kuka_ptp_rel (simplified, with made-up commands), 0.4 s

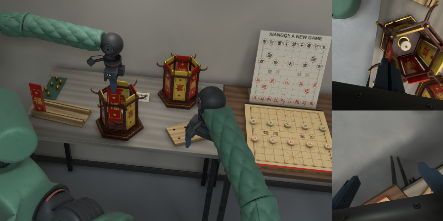R joints 150 79 -121 127 -65 106 -131, 499 -434 299, 0 0 -100, 0 100 0, 110. L joints 122 35 -103 112 116 -86 6, 657 52 257, 0 0 -100, 92 39 0, 3. Torso joints 462. Base. Camera -432 -790 1256, 68 37 -63, 51 -86 4

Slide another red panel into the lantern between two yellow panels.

R: PTP_REL {A1 0.05, A2 0.08, A3 0.05, A4 0.07, A5 0.03, A6 0.07, A7 0.04}
L: PTP_REL {A1 -1.85, A2 0.02, A3 -1.01, A4 1.30, A5 -2.25, A6 1.72, A7 0.91}
L: GRIP(0.3)
